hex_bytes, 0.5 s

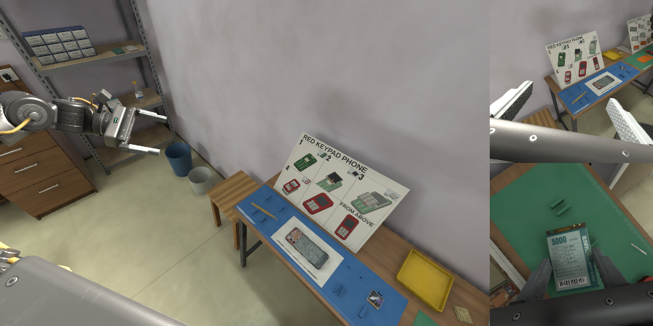R 789 729 -243, -1 90 -44, -96 -13 -25, 61. L -250 351 475, 92 38 14, 4 26 -97, 110. Camera 775, 0 70 71, 100 0 0

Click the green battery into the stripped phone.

58F9C56789CD88F4587C2800800800800800800000
